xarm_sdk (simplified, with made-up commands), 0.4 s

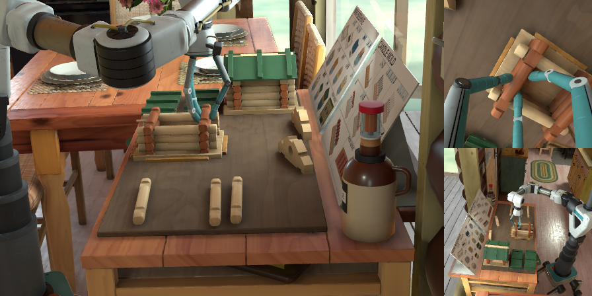R 461 -294 92, 0 -1 -100, -92 40 0, 31, tips 0 -16 201, 21 14 199, -22 13 199. Base. Camera -116 -1828 620, 35 87 -35, 92 -39 -4
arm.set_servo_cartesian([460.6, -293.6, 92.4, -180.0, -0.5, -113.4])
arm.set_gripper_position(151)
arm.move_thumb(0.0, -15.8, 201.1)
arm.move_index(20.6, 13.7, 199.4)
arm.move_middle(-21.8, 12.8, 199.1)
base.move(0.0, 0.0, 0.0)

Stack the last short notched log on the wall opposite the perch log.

arm.set_servo_cartesian([460.2, -292.9, 88.6, -180.0, -0.5, -113.4])
arm.set_gripper_position(79)
arm.move_thumb(0.0, -6.5, 198.5)
arm.move_index(19.3, 6.4, 198.4)
arm.move_middle(-22.0, 7.1, 198.4)
